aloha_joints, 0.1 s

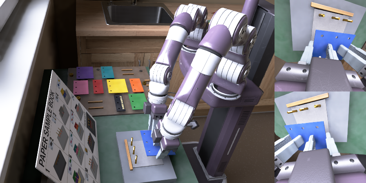R joints -54 51 13 61 10 40 48, 381 299 887, 6 27 -96, 0 -96 -28, 33. L joints 40 25 25 95 21 42 -56, 382 387 888, 8 -25 -97, -1 -97 25, 39. Torso joints 668. Base. Camera 623 941 1555, -20 -79 -59, -98 19 8
[0.691, 0.442, 0.440, 1.658, 0.361, 0.733, -0.973, 0.41, -0.947, 0.887, 0.234, 1.058, 0.172, 0.703, 0.835, 0.35, 0.668, 0.000, 0.000, 0.000]

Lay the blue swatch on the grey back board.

[0.690, 0.442, 0.441, 1.661, 0.369, 0.742, -0.975, 0.39, -0.946, 0.887, 0.233, 1.055, 0.182, 0.697, 0.829, 0.33, 0.668, 0.000, 0.000, 0.000]
